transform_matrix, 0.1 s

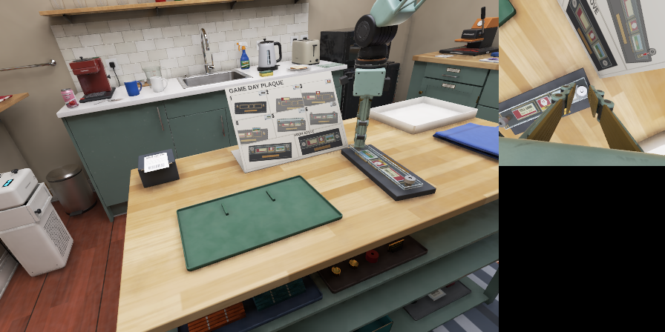R 987 -4 66, 0 0 -100, 77 -64 0, 35. Camera 331 615 464, 83 -26 -50, -34 -94 -9
matrix: 0.641 0.767 -0.001 0.987 0.767 -0.641 0.004 -0.004 0.002 -0.003 -1.000 0.066; gripper: 0.035

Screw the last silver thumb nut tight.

matrix: 0.356 0.934 -0.002 0.987 0.934 -0.356 0.003 -0.004 0.002 -0.003 -1.000 0.066
